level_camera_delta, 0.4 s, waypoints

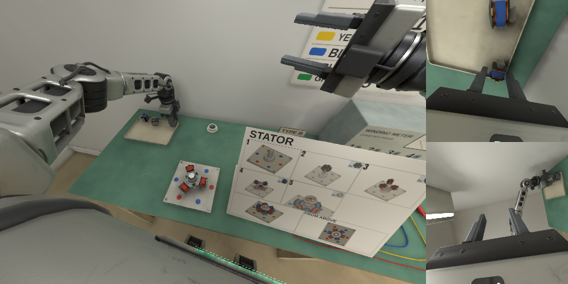R 145 83 294, -79 0 62, 0 100 0, 50. L -198 494 535, 0 100 0, 17 0 99, 42. Base. Head 18 51. Camera 1301, 0 78 63, 100 0 0

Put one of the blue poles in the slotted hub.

L500500500500500500458 B500500500
